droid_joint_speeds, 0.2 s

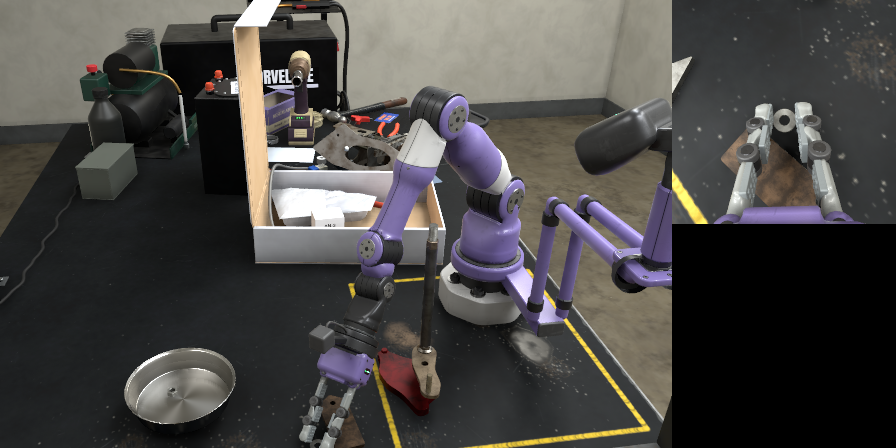R joints -33 37 119 -14 -20 163, 322 283 16, 45 56 -69, 78 -63 -1, 18. Camera 385 883 658, -12 -87 -48, -99 14 0

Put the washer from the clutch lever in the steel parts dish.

[0.00, -0.17, 0.03, 0.04, 0.11, 0.04, 0.81]
